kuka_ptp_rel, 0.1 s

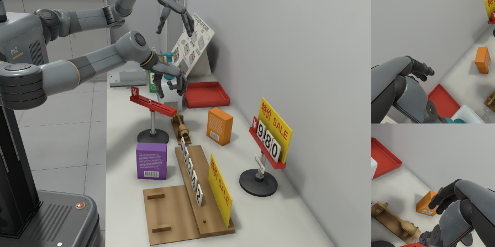R joints 83 54 -75 111 56 -60 62, 621 6 998, 11 4 -99, 91 40 12, 47, tips 17 15 124, 26 78 125, 6 79 124, -13 40 67. L joints 66 63 -30 110 65 -101 53, 601 215 1149, 0 0 -100, -100 -7 0, 96, tips 17 13 122, 29 -106 123, 6 -107 125, -18 -107 121. Torso joints 583. Camera 764 -964 1483, -7 85 -53, 99 11 4

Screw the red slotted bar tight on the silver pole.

R: PTP_REL {A1 0.41, A2 1.93, A3 0.35, A4 1.39, A5 4.94, A6 2.09, A7 -6.53}
R: GRIP(49.2)
L: PTP_REL {A1 -0.10, A2 0.04, A3 0.03, A4 0.08, A5 -0.01, A6 0.04, A7 0.02}
